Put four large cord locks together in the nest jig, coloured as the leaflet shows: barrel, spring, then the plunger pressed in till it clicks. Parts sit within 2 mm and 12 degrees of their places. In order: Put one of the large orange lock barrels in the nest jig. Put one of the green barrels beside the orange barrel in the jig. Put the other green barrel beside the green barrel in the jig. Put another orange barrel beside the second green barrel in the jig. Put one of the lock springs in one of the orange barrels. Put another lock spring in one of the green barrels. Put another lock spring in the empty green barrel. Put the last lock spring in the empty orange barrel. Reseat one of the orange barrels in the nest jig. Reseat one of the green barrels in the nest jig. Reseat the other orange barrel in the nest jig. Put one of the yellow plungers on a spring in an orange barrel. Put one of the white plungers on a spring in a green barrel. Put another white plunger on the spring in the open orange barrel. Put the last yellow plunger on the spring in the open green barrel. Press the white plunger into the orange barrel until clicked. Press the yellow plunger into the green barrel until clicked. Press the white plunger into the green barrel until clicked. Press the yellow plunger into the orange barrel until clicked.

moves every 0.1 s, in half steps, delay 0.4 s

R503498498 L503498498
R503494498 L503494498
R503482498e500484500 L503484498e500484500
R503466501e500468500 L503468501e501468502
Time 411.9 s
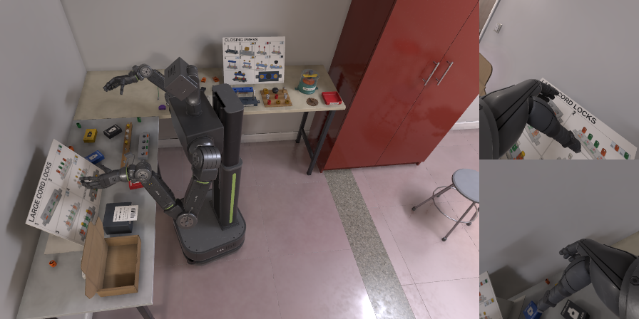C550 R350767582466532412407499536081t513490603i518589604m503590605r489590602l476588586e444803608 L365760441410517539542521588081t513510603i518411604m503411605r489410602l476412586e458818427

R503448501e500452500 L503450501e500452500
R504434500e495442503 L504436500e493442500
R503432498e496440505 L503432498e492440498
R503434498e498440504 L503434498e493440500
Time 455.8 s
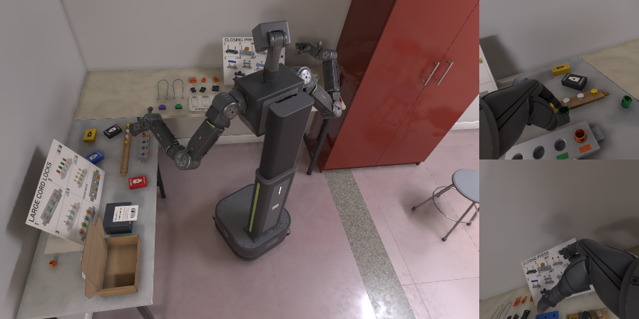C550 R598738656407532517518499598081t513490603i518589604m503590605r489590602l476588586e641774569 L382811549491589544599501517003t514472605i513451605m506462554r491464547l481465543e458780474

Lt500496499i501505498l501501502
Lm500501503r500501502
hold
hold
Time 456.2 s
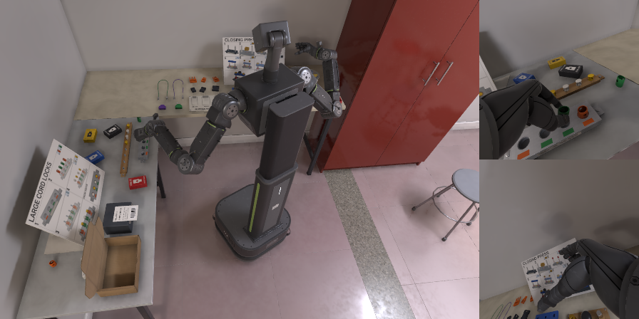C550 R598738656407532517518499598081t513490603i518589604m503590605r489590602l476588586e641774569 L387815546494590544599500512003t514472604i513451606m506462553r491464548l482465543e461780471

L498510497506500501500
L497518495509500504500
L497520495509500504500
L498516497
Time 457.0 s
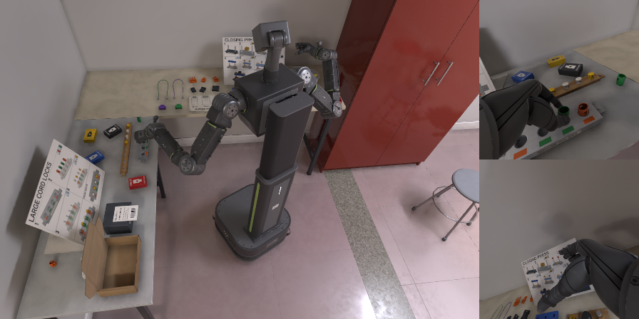C550 R598738656407532517518499598081t513490603i518589604m503590605r489590602l476588586e641774569 L386817546494588547599501512003t513473605i514451605m506463557r491465550l482466545e463781471

L501502497521500503500
L500504493531500504500e524502482
L501508487535500504500
L501510487533498503500
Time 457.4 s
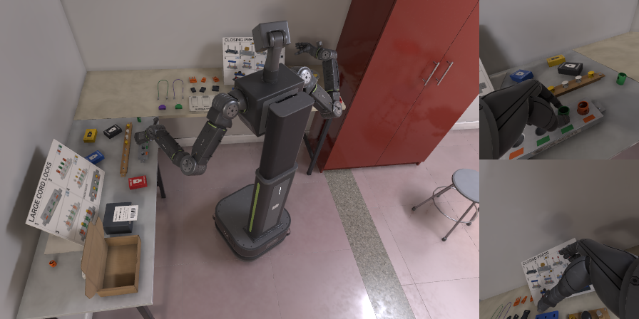C550 R598738657407532517518499598081t513490603i518589604m503590605r489590602l476588586e641774569 L386819546493587549599502512003t513473605i514451605m506463557r491465550l482466545e464782471

L503512489523498502500
L501510494
hold
L499504498
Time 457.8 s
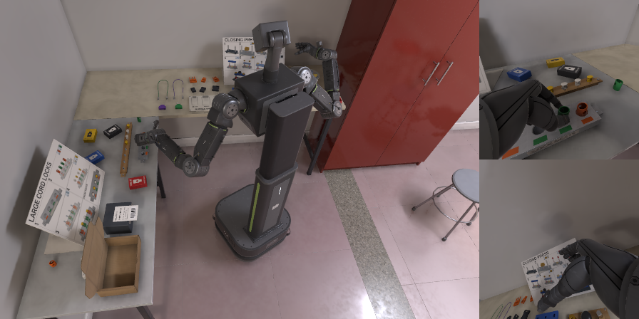C550 R598738656407532517518499598081t513490603i518589604m503590605r489590602l476588586e641774569 L386820545491578562599502512003t513473605i514451605m506463557r491465550l482466545e468782468

hold
hold
hold
Lt500496499i500503499l500500501
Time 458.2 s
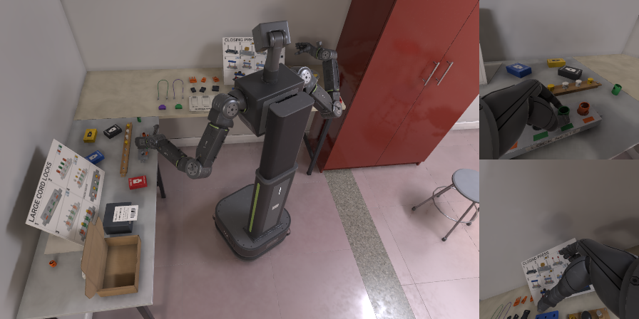C550 R598738656407532517518499598081t513490603i518589604m503590605r489590602l476588586e641774569 L386821545490573567599502513003t513473605i514451605m506463557r491465550l482466545e470783468

Lt500499500i500501500
Lt500501500i500499500l500500499
Lt500501500i500499500l500500499
Lt500502500i500498500
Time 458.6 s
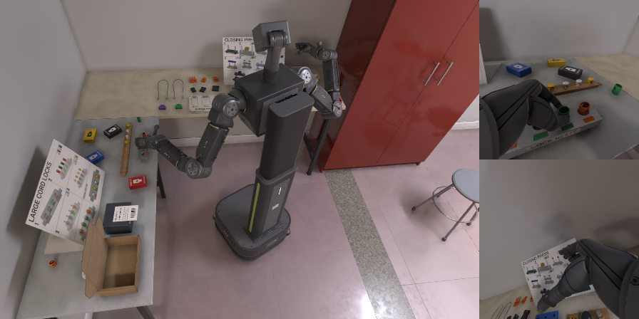C550 R598738656407532517518499598081t513490603i518589604m503590605r489590602l476588586e641774569 L386821545490573567599502513003t513473605i513451605m506463557r491465550l482466545e470783468

L502500499t500502500i500497500
Lt500506500i500493500m500500501r500500501l500500501
Lt500508500i500491500m500501503r500500502
Li499492500m500500504
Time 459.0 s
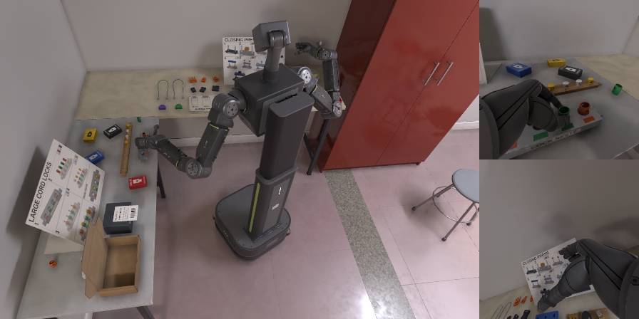C550 R598738656407532517518499598081t513490603i518589604m503590605r489590602l476588586e641774569 L386821545490573567599502513006t513475605i513450605m506463557r491465550l482466545e470783468

Lm499500504l500500501
Lt500501500r500500502l500500501
hold
L499496503m500500501l501500501
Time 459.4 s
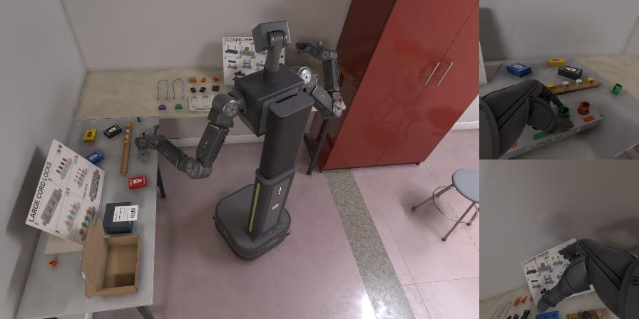C550 R598738656407532517518499598081t513490603i518589604m503590605r489590602l476588586e641774569 L387822544490573567599502513016t513482605i513441605m506464559r491465552l481466546e470783468

L498486508r500500502l501500501
L496480517500496500500
L496476528500486500500l500500501
L496478543499474498500r500501501l500500501
L495476560499462498500l500500501
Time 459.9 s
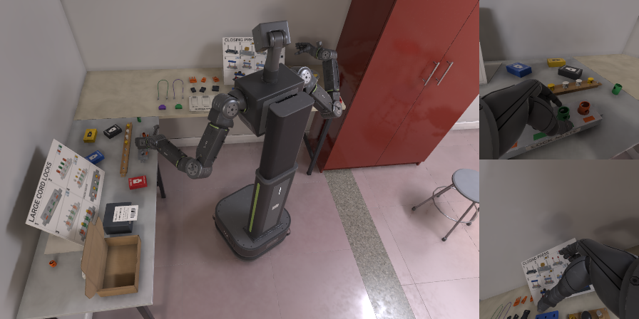C550 R598738656407532517518499598081t513490603i518589604m503590605r489590602l476588586e641774569 L386821545490573567599502513019t513483605i513439605m505464562r491465553l482466547e470783468

L493478571499456498500l500500501
L491482579499452498500l500500501e522546644
L490486582499450498500e514532647
L488488583499450498500e499514638
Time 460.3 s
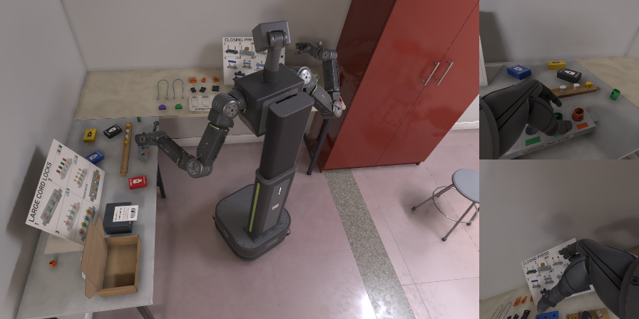C550 R598738656407532517518499598081t513490603i518589604m503590605r489590602l476588586e641774569 L386818550484573566598501522019t513483605i513439605m505464562r491466555l482466548e472789478

L489492585499450498500e481498620
L487494584499450498500e468484610
L486496582500450500500e466476616
L485498581500450500500e472466624
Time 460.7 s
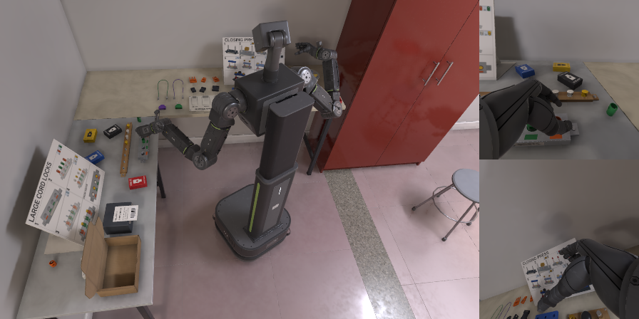C550 R598738657407532517518499598081t513490603i518589604m503590605r489590602l476588586e641774569 L383815562469574559589500547019t513483605i513439605m505464562r491466556l482466549e475795501

L485500573500458500500
L486502561500472500500
L488504541
L489506521
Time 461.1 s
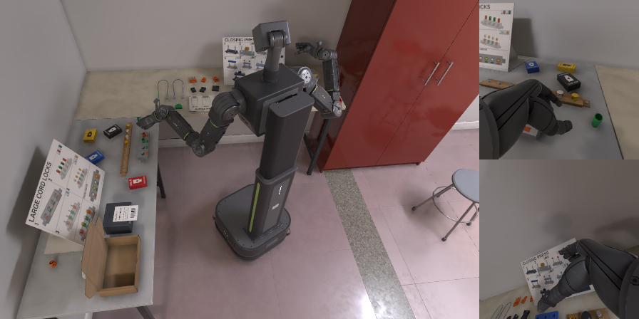C550 R598738657407532517518499598081t513490603i518589604m503590605r489590602l476588586e641774569 L381815574456575550574499567019t513483605i513439605m505464562r491466556l482466549e471793515

hold
L498504501499500498500
hold
L500500500
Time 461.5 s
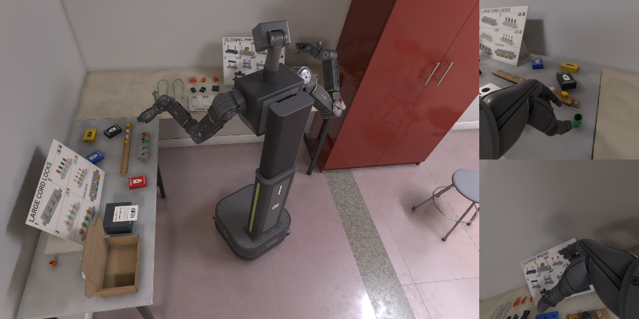C550 R598738657407532517518499598081t513490603i518589604m503590605r489590602l476588586e641774569 L378815585447575540560500580019t513483605i513439605m505464562r491466556l482466549e467787532

hold
hold
hold
hold
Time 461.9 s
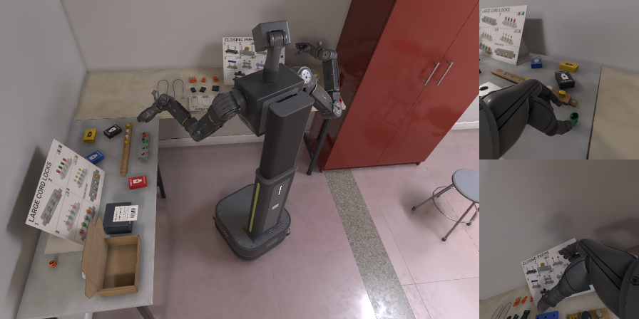C550 R598738657407532517518499598081t513490603i518589604m503590605r489590602l476588586e641774569 L378816586447575540560500580019t513483605i513439605m505464562r491466556l482466549e467786532

hold
hold
L500500496
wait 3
L496504500
L489510505501496502500
L478528514501490502500
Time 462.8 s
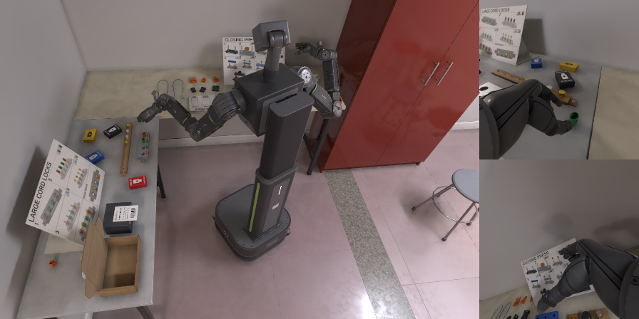C550 R598738657407532517518499598081t513490603i518589604m503590605r489590602l476588586e641774569 L377816586447575540560500580019t513483605i513439605m505464562r491466556l482466549e467786532

L468544520501484502500
L474542519
L481528512500492500500t499496500i500503500l501501501
L492514503t499494500i500505500
L497506499t500494500i500505500
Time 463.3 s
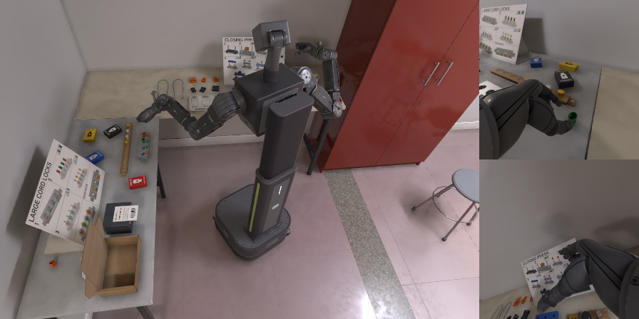C550 R598738657407532517518499598081t513490603i518589604m503590605r489590602l476588586e641774569 L375819587445575538557500582019t513483605i513439605m505464562r491466556l482466549e464783537

Lt500494500i500505500
Lt500495500i500505500
Lt500495500i500505500
Lt500495500i500505500
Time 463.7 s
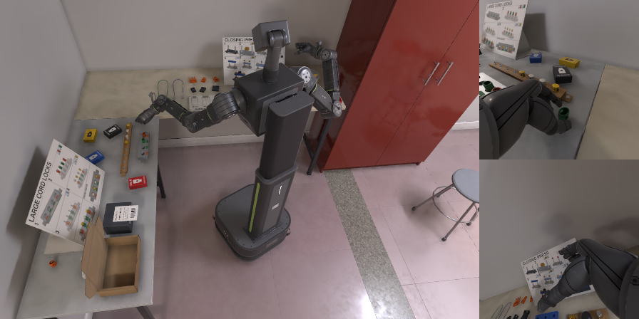C550 R598738657407532517518499598081t513490603i518589604m503590605r489590602l476588586e641774569 L372824590444575535553500585015t512480605i513441605m505464562r491466556l482467550e461779540

Lt500494500i501506500
Lt500498499i500503499
Lt500494498i501507498m500500499r500500499l500500499
Lt501490496i501509496m500500497r500500497l500500498
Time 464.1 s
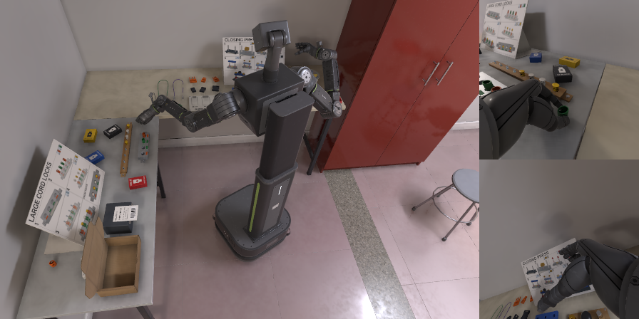C550 R598738657407532517518499598081t513490603i518589604m503590605r489590602l476588586e641774569 L372824590444575535553500585005t513473605i513447606m505464562r491466556l482467550e461779541

hold
Lt501490497i501509497m500500497l501500498
L501496497t501494499i501506499m500500497r500500498l501500498
L501490497t501496499i501504499r500500498
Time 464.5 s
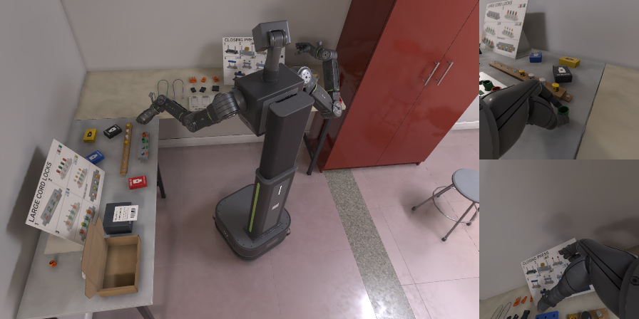C550 R598738657407532517518499598081t513490603i518589604m503590605r489590602l476588586e641774569 L372824590444575535553500585003t512472605i513449606m505464562r491466555l482467550e461779541

L501482490m500500498
L504474481r500499499l500499499
L509470461499508498500i500504499
L516466438496522498500
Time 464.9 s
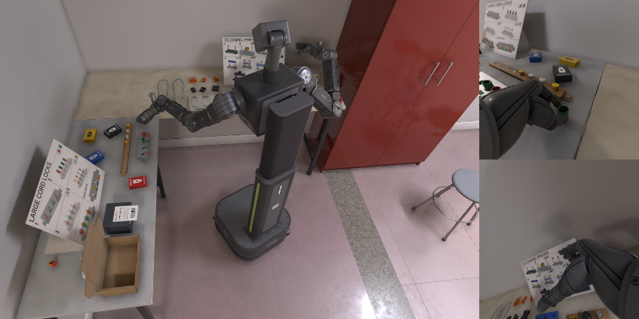C550 R598738657407532517518499598081t513490603i518589604m503590605r489590602l476588586e641774569 L372824590444575535553500585002t513471605i513450605m505463558r492466552l483467547e461779541

L518464420493534497500
L520464412492542495500t501493498i501506498r500499499
L521468409492544495500i501507498l500500499e517540373
L521472409492546495500t501492498i501508498m500500499r500499498
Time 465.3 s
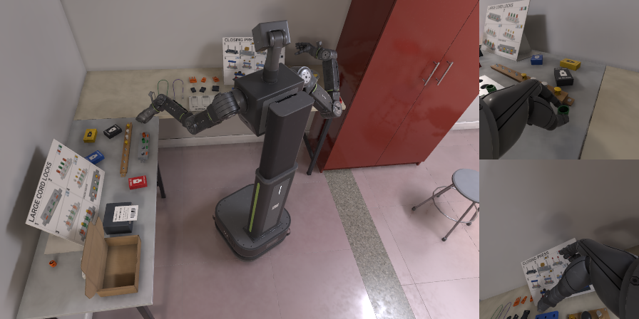C550 R598738657407532517518499598081t513490603i518589604m503590605r489590602l476588586e641774569 L373820587444575536554500584002t513471605i513449605m505463557r492466551l482467546e463781538

L522476408491546496500t501491497m500499498l500499498
L522478408491546496500t501490497i501509497m500500498r500499498
L524480407492546495500m500500498r500499498
L523482405491546494500t501491497m500500498l500499499
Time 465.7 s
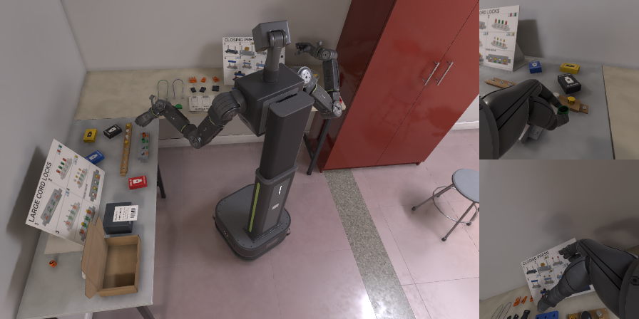C550 R598738657407532517518499598081t513490603i518589604m503590605r489590602l476588586e641774569 L377814573456578544572501569002t513471604i513450605m505463557r492465550l482466545e468792515

L521488406491546494500e495468361
L521494406491546494500
L522504408492544495500
L522518411492544495500
